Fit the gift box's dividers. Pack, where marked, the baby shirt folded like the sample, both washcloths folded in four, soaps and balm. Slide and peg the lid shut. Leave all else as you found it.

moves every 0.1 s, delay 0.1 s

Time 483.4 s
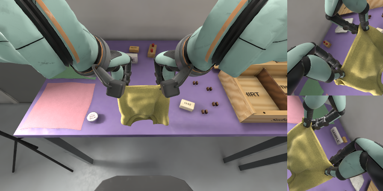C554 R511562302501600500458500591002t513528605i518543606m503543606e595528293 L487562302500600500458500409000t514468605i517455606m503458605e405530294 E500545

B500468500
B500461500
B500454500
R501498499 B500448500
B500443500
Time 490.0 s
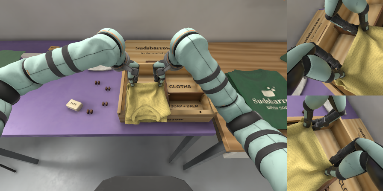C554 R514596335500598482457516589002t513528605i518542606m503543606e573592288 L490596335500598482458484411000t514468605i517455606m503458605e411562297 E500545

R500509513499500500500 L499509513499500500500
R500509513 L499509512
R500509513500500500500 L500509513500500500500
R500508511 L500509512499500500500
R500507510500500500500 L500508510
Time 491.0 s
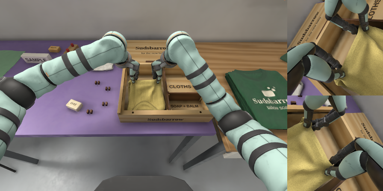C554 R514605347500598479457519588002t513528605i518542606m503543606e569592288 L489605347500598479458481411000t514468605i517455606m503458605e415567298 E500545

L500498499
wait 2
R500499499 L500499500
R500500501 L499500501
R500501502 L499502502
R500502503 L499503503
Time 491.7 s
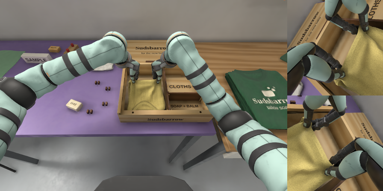C554 R514606348500598479457519588002t513528605i518542606m503543606e569592288 L489606347500598479458481411000t514468605i517455606m503458605e416568298 E500545

R500502503 L499502503
R500502502501500500500 L499502502
R499502502 L499502502501500500500
R499502502 L499502503
R500502503 L499502503
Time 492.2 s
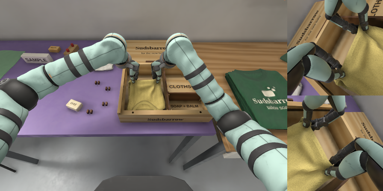C554 R513608349500598480457518589002t513528605i518542606m503543606e568593288 L489608349500598480458482411000t514468605i517455606m503458605e416568298 E500545

R500502503 L499503503
R500502503501500500500 L499503503
R500503502 L500502502
R500503502 L500502502501500500500
R500502503 L499503503
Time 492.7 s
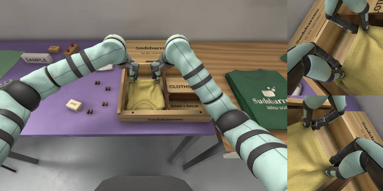C554 R513610352500598480457518589002t513528605i518542606m503543606e567593288 L489610351500598480458482411000t514468605i517455606m503458605e417570298 E500545

R499502503 L498503503
R499502502 L499502503
R500502502501500500500 L500502502
R501503502 L500503501501500500500
R501503502501500500500 L499503502
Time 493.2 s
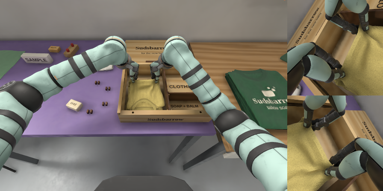C554 R513613354500598481457517589002t513528605i518542606m503543606e566593288 L488613354500598481458483411000t514468605i517455606m503458605e418571297 E500545

R500503502 L499503502501500500500
R500503501501500500500 L500503502
R500503501 L500503501501500500500
R501503501501500500500 L500503501502500500500
R501503501502500500500 L500504501
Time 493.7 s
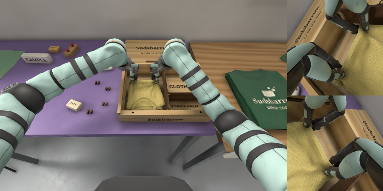C554 R513615355500598482457516589002t513528605i518542606m503543606e566593288 L488615355500598482458484411000t514468605i517455606m503458605e419572297 E500545

R501503501 L499504501
R500503501 L499503501501500500500
R500504501501500500500 L500503501
R500504501 L500504501502500500500
R500503500501500500500 L500504501
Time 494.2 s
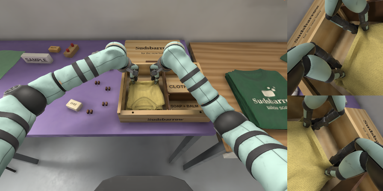C554 R513618357500599484457514589002t513528605i518542606m503543606e566594287 L488618356500599484458486410000t514468605i517455606m503458605e419574297 E500545

R500503500502500500500 L500503501
R501503501 L500503500501500500500
R501501500
hold
hold
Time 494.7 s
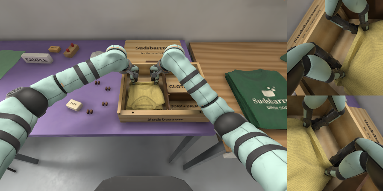C554 R513620358500599486457513589002t513528605i518542606m503543606e566595287 L488620357500599486458488410000t514468605i517455606m503458605e420575296 E500545

Rt504533484i497479489m501490494 Lt502469483i498522489m501509494
Rt502518492i499493496m501500497 Lt500485493i500508496m501499498
Rt500500498i500511500m501511499 Lt499504499i500493499m500488500
Rt500492499i499514500m501512500 Lt497511500i500485500m499487500
Rt500490500i499515499m501513500 Lt497514500i499487499m498486500
Rt500490501i499511499 Lt498514500i499490499m499492500
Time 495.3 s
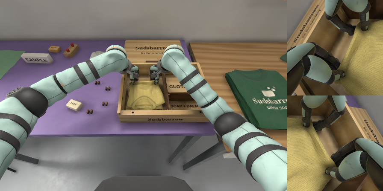C554 R513620358500599486457513589010t513528604i518550606m503551605e566595287 L488620357500599486458487410008t514470604i518449605m504449605e420575296 E500545

Rt500496500i500504499m501504500 L500498499t499507500i500498500
Rt500499500i500499500 Lt500501500
Rm500499500 Lm500501500
Lt500498500i500501500
Rt500501500i500501500m500501500
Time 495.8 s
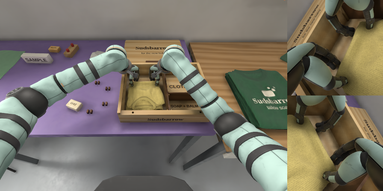C554 R513620357500599486457513589025t513520604i518558605m504559605e566595287 L488620357500599486458487410026t513480604i518441606m503442605e420575296 E500545

Rt500506499i500498500m500499500
Rt501512498i500494499m500497500
Rt501513497i500492498m500496499
Rt501509498
Rt500502500i500498500m500498500
Rt499497501i500501501
